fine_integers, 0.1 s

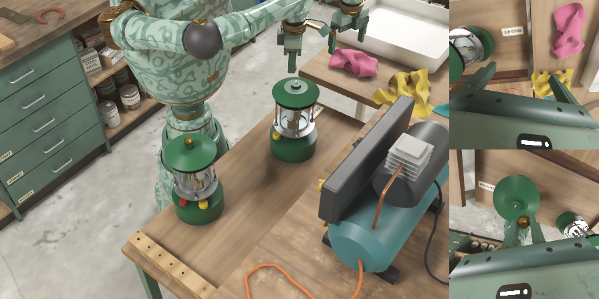R 424 49 363, -2 0 -100, 52 -85 -1, 24. L 461 305 308, 0 0 -100, 33 94 0, 110. Base. Camera 1049 -919 1209, -48 50 -72, 77 64 -6
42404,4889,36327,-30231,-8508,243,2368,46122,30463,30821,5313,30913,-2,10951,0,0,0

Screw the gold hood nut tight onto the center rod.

42571,7213,34979,-30262,-8086,194,17,46120,30402,30836,5314,30913,-7,10951,10,-10,3
